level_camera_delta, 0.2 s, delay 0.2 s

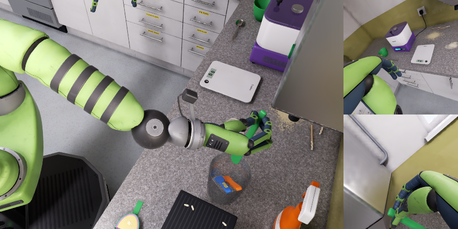R 199 511 367, 72 30 62, 65 1 -76, 13, tips 15 23 147, 23 51 143, 6 51 144. L -191 535 855, 0 100 0, -95 0 -31, 118, tips 15 27 141, 23 -110 144, 6 -110 144. Camera 870, 1 80 60, 100 -1 0

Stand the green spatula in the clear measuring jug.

R484579519499501501487t501513500i499495498m499493497 L500500501500500500500
